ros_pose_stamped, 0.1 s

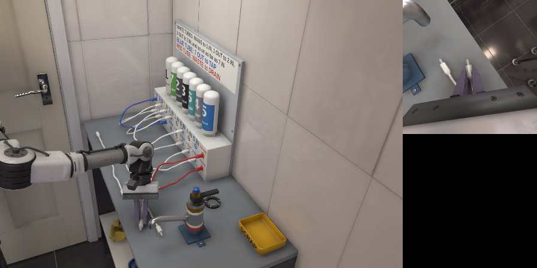R 641 -372 24, -17 -43 -89, -93 37 0, 12. Base. Camera 421 -1169 856, 40 75 -52, 90 -44 5
pose: {position: {x: 0.6409, y: -0.3724, z: 0.0236}, orientation: {x: 0.543, y: -0.805, z: 0.133, w: 0.198}}
gripper: {position: 0.0117}
base: {forward: 0.0000, left: 0.0000, turn_left: 0.000}

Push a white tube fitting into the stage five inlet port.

pose: {position: {x: 0.6441, y: -0.3697, z: 0.0679}, orientation: {x: 0.607, y: -0.758, z: 0.149, w: 0.186}}
gripper: {position: 0.0000}
base: {forward: -0.0002, left: 0.0001, turn_left: 0.000}
